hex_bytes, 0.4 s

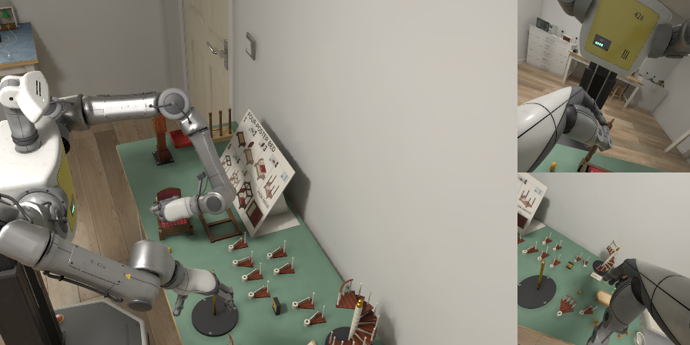R -111 1066 792, 0 100 0, 97 0 25, 104, tips 9 -10 133, 25 112 135, 7 113 135, -11 113 131. L -299 1204 1295, -56 50 66, 77 2 64, 0, tips 19 -44 122, 19 -62 124, 7 -48 73, -11 -45 65. Base. Camera 1376, 2 63 77, 100 -3 0

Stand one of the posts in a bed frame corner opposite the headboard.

8008008008008008000008008008008008008008008008008008008007C780381E800800800FFF800800800800800800800800800800800800800800800
